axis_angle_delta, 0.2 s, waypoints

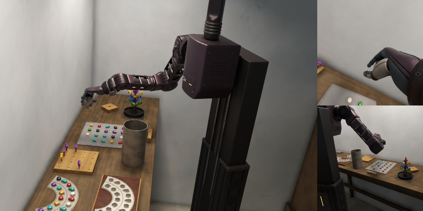R 472 -331 1035, 40 -3 -92, 84 -40 37, 6, tips 12 26 105, 13 52 105, 5 37 62, -8 34 56, -18 33 50. Base. Camera 683 1199 1740, -32 -86 -41, -95 31 10

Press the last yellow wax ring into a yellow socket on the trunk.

position: 6.3 9.5 -3.0; rotation: -0.50 0.46 0.73 15.5; gripper: 0.6; thumb: 0.0 0.0 0.0; index: 0.0 0.0 0.0; middle: 0.0 0.0 0.0; ring: 0.0 0.0 0.0; little: 0.0 0.0 0.0
base: 0.1 0.0 0.0
